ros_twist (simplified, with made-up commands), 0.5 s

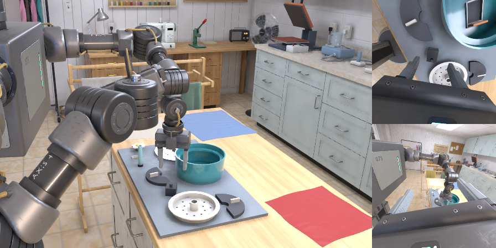R 378 -222 500, -4 100 -7, 93 6 36, 110. L 515 121 116, 1 1 -100, 96 -29 1, 70. Base. Camera 372 -1037 713, 15 92 -36, 99 -15 2

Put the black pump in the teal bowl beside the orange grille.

right_twist: {linear: {x: 0.000, y: 0.000, z: 0.000}, angular: {x: 0.00, y: 0.00, z: 0.00}}
right_gripper: {position: 0.110}
left_twist: {linear: {x: -0.009, y: -0.006, z: -0.043}, angular: {x: -0.01, y: 0.01, z: 0.09}}
left_gripper: {position: 0.070}
cmd_vel: {linear: {x: 0.000, y: 0.000}, angular: {z: 0.000}}
